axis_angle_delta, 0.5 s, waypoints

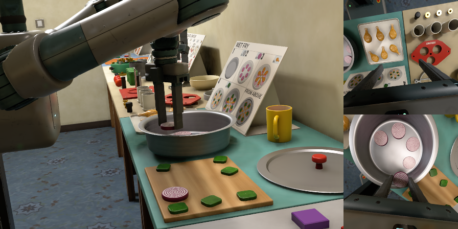R 435 -80 98, 0 -1 -100, 51 -86 1, 55. L 584 410 217, 0 0 -100, 0 100 0, 128. Base. Camera 244 -1159 391, 17 96 -24, 98 -20 -7

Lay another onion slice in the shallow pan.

right position: -0.4 4.2 -7.8; rotation: 0.78 -0.07 -0.63 0.7; gripper: 5.3
left position: 0.0 -0.1 0.0
base: 0.0 0.1 0.0
